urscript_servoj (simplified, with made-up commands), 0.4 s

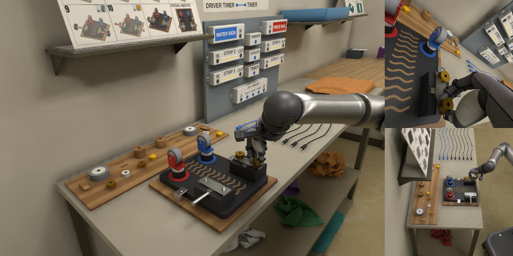R joints 136 98 54 141 -124 -107 96, 356 -331 74, 0 0 -100, 51 -86 0, 10, tips -3 28 101, 19 45 103, 4 55 105, -8 36 47. Torso joints 703. Base. Camera 247 249 426, 40 -82 -40, -91 -42 -5
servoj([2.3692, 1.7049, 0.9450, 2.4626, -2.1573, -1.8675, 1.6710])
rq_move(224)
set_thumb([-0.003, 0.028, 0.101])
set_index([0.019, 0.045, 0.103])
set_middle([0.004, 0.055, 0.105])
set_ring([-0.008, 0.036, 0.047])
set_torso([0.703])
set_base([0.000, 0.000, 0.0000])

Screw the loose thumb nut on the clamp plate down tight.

servoj([2.3695, 1.6096, 0.9247, 2.4174, -2.0864, -1.9564, 1.8890])
rq_move(255)
set_thumb([0.025, 0.063, 0.081])
set_index([0.018, 0.036, 0.098])
set_middle([0.004, 0.032, 0.092])
set_ring([-0.008, 0.035, 0.048])
set_base([0.000, 0.000, -0.0004])
